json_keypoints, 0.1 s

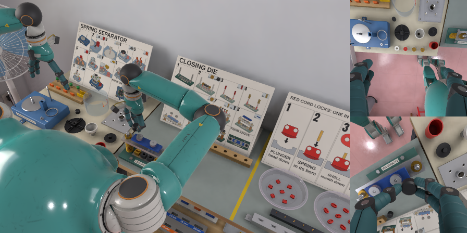R 401 37 963, 1 0 -100, 44 90 0, 21, tips 0 -20 145, 12 18 146, -12 19 146. L 309 320 1128, 0 0 -100, 0 -100 0, 126, tips 0 75 145, 12 -74 147, -12 -74 147. Base. Camera -233 -458 1794, 63 33 -70, 49 -87 3
{"right": {"points": [400.4, 37.5, 1083.4, 391.9, 18.8, 963.4, 410.2, 55.9, 963.4], "thumb": [0.0, -20.4, 144.8], "index": [11.5, 17.7, 146.2], "middle": [-11.5, 18.6, 146.1]}, "left": {"points": [308.7, 320.5, 1248.0, 309.2, 247.3, 1128.1, 309.2, 393.4, 1127.9], "thumb": [0.0, 75.1, 145.4], "index": [11.5, -74.0, 146.6], "middle": [-11.5, -74.0, 146.6]}, "base": [0.0, 0.0, 0.000]}

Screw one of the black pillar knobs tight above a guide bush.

{"right": {"points": [386.6, 62.0, 1076.2, 383.2, 49.6, 956.2, 391.4, 75.1, 956.3], "thumb": [0.0, -11.8, 142.3], "index": [11.5, 10.6, 144.0], "middle": [-11.5, 12.5, 144.2]}, "left": {"points": [308.7, 320.7, 1247.9, 309.2, 247.4, 1128.1, 309.1, 393.5, 1127.8]}, "base": [-0.1, -0.2, 0.000]}
